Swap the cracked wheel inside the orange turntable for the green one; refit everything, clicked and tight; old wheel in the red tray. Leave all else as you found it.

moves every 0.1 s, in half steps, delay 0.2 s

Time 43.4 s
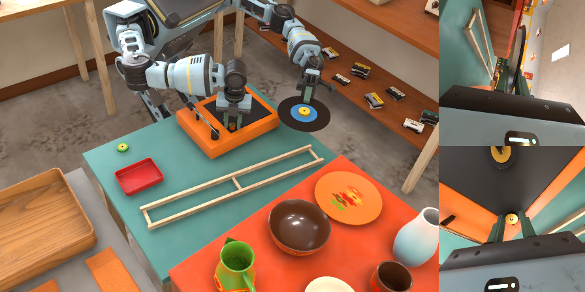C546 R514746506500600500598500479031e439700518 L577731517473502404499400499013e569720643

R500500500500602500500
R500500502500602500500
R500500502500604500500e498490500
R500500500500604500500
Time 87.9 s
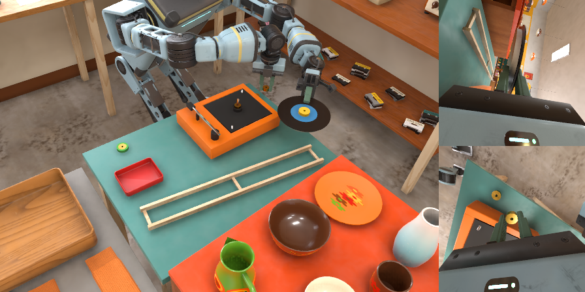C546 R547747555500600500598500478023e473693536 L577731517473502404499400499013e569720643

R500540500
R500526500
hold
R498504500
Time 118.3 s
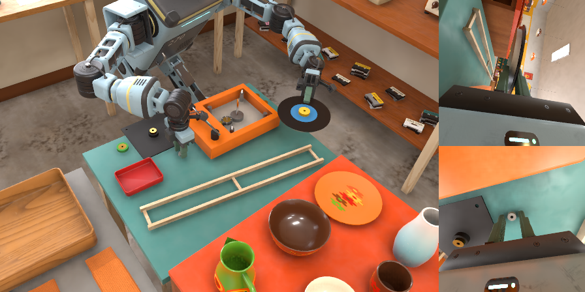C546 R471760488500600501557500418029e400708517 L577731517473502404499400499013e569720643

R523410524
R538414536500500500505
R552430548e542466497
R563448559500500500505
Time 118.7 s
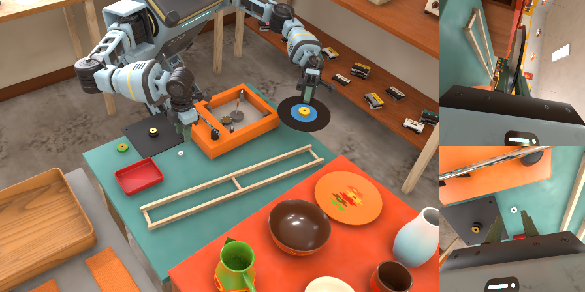C546 R476739493501600500557500418043e405701517 L577731517473502404499400499013e569720643

R570470566
R577488572500500500505
R577506572
R575518570500500500503
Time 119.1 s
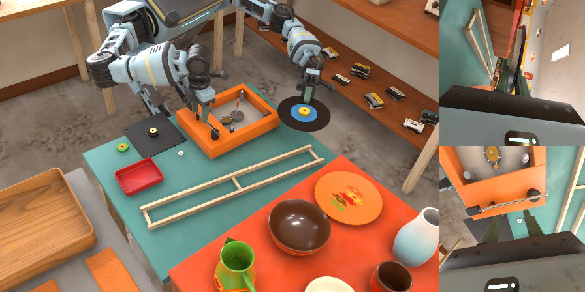C546 R489732505500600500557500418053e414697516 L577731517473502404499400499013e569720643

R570532566e557502504
R561544559e555502506
R543548543
R525542525
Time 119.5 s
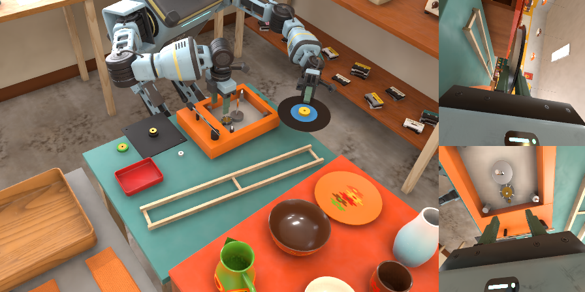C546 R506738521500600500557500418056e431696517 L577731517473501404499400499013e569720643

R511524509502500498500
hold
hold
hold
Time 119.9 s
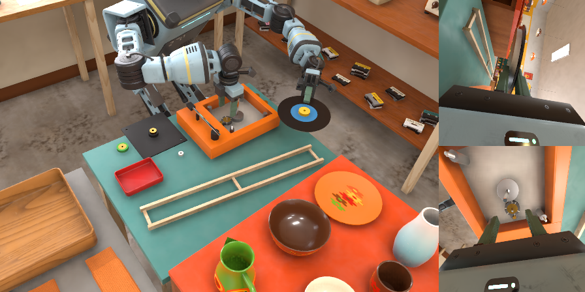C546 R510744524500600500557500418056e434699517 L577731517473502404499400499013e569720643

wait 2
R498520500
R500540500
R500548500
R500542500
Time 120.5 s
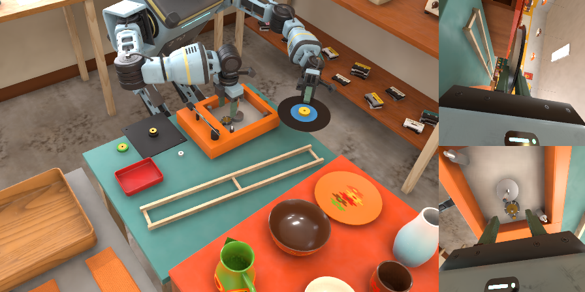C546 R510746524501600500557500418056e434699517 L577731517473502404499400499013e569720643

R498534500
R500524500
R500512500
hold
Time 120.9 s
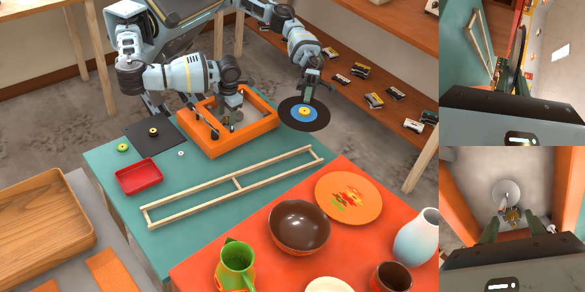C546 R510755524500600500557500418056e434704516 L577731517473502404499400499013e569720643

hold
R500500502500500500460
R500500502500500500460
R500500500500500500460
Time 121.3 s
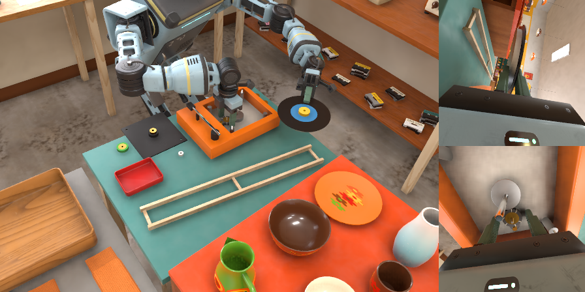C546 R510757524500600500557500418056e434705516 L577731517473502404499400499013e569720643

R498498500500500500460
hold
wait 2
R498476502
R500452502
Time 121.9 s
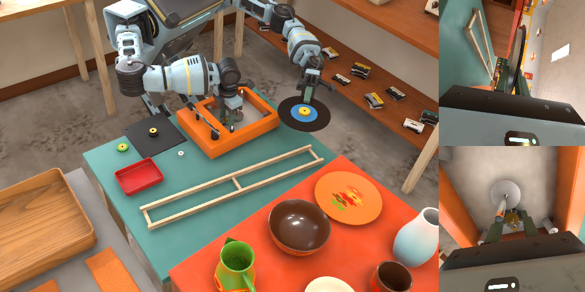C546 R510757524500600500557500418039e434705516 L577731517473502404499400499013e569720643

R500440500
R498440500
R498440500
R493442495e498470504
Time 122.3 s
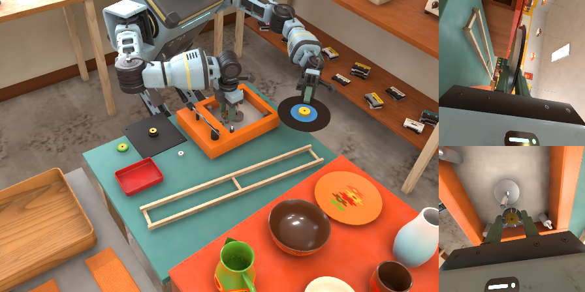C546 R510747524501600500557500418039e434700517 L577731517473501404499400499013e569720643

R473446475e476472501
R446456452
R428472436
R422482431
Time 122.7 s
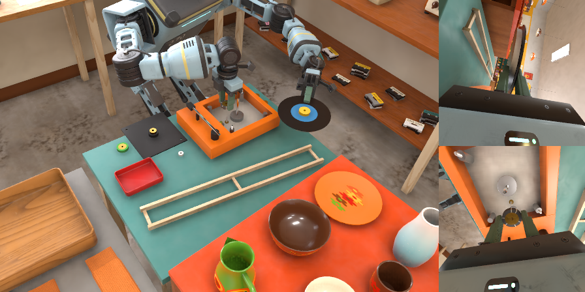C546 R506735520501600500557500418039e429695517 L577731517473501404499400499013e569720643

R419490429
R417496427
R417502427
R415506425e438504507
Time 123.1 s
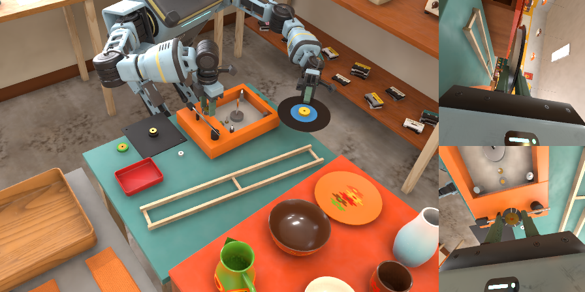C546 R491732507501600501557500418039e417696516 L577731517473502404499400499013e569720643

R417508427e445504508
R419508429498500500500
R417514427
R419516427
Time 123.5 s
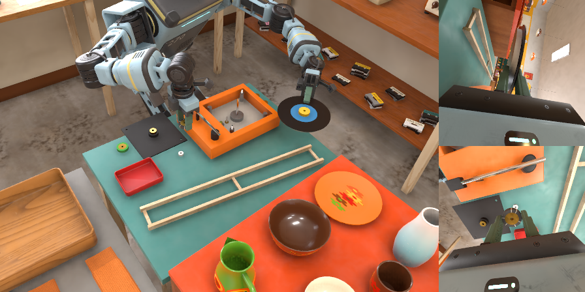C546 R470733489501600501557500418039e401699518 L577731517473502404499400499013e569720643

R419520427
R422522431
R424528434498500502500
R431534440
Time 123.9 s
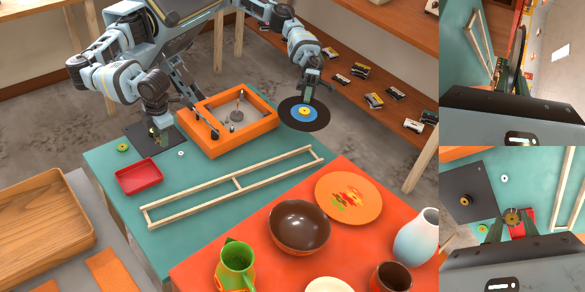C546 R455736475501600501557500418039e395702519 L577731517473502404499400499013e569720643

R449538456
R469534471
R484520488
hold
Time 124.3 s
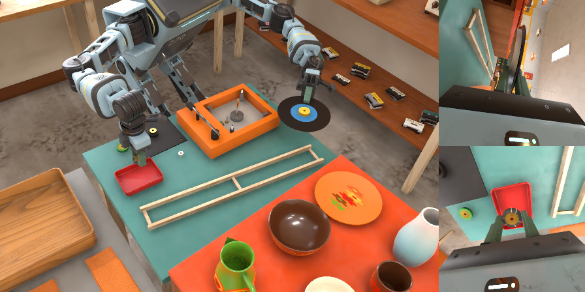C546 R440744462500600500557500418039e392704520 L577731517473502404499400499013e569720643

hold
hold
hold
hold
